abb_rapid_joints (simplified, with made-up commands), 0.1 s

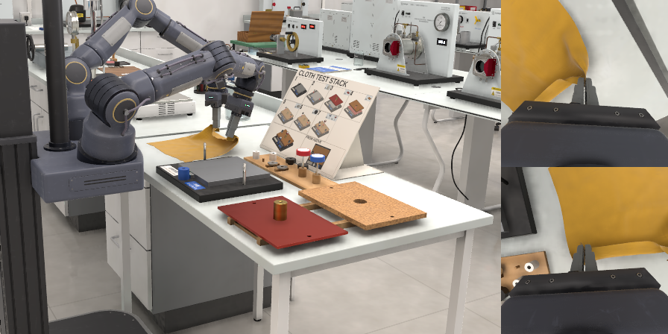R joints -13 80 33 40 -39 94 -136, 543 52 63, -34 0 -94, 7 100 -3, 2. L joints 5 52 5 74 -29 57 147, 581 227 54, 0 0 -100, 74 67 0, 2. Torso joints 526. Base. Camera -484 -1865 593, 48 83 -28, 87 -49 2
T_ROB_R: MoveAbsJ [-13.5,80.4,32.6,40.0,-39.4,93.7,-136.0], v10, fine, tool0;
T_ROB_R: g_MoveTo 2.4;
T_ROB_L: MoveAbsJ [4.7,51.6,5.0,73.9,-28.7,57.5,147.0], v10, fine, tool0;
T_ROB_L: g_MoveTo 2.4;
Set_torso [525.9];
Set_base [0.0,0.0,0.0];

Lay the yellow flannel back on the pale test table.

T_ROB_R: MoveAbsJ [-13.5,80.5,32.6,39.7,-39.4,93.8,-136.2], v20, fine, tool0;
T_ROB_R: g_MoveTo 0.6;
T_ROB_L: MoveAbsJ [4.6,51.8,4.9,73.7,-28.9,57.4,146.9], v10, fine, tool0;
T_ROB_L: g_MoveTo 1.6;
Set_base [0.0,-0.1,0.0];
